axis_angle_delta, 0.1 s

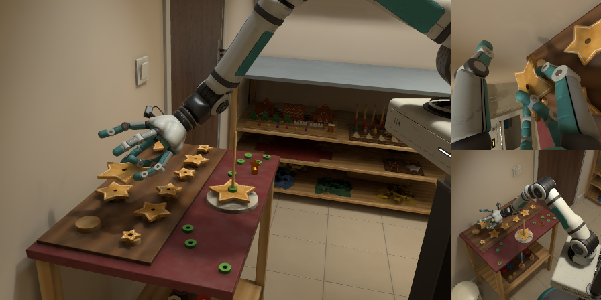R 762 -118 154, 77 32 -54, -63 37 -68, 78, tips 0 -93 146, 41 -16 149, -5 -8 129, -22 33 147, -86 -28 147. Base. Camera 684 790 566, -14 -91 -38, -99 14 4

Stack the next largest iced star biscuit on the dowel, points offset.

position: -4.5 -1.3 2.3; rotation: -0.02 0.03 -1.00 1.5; gripper: 6.3; thumb: 0.0 0.0 0.0; index: -1.3 0.8 -0.3; middle: 0.0 0.0 0.0; ring: 1.1 -1.1 -0.5; little: 0.0 0.0 0.0
base: 0.0 0.0 0.0
